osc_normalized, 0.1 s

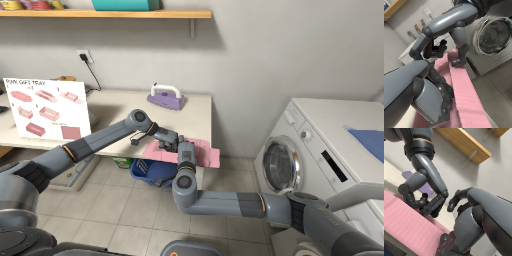R 485 82 51, 64 6 -76, 76 6 64, 29, tips 17 15 108, 27 77 109, 6 44 75, -13 40 67. L 497 140 15, -5 -18 -98, -9 98 -18, 0, tips 24 -44 81, 24 -50 125, 6 -44 75, -13 -40 67. Base. Camera 131 9 536, 71 8 -70, 11 -99 0

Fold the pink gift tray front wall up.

[-0.022, 0.006, 0.053, 0.031, 0.089, 0.000, 0.43, 0.000, 0.000, 0.000, 0.000, 0.000, 0.000, 0.000, 0.000, 0.000, 0.000, 0.000, 0.000, 0.000, 0.000, 0.000, 0.000, 0.000, 0.000, 1.00, 0.000, 0.000, 0.000, 0.000, 0.000, 0.000, 0.000, 0.000, 0.000, 0.000, 0.000, 0.000, 0.000, 0.000, 0.000]
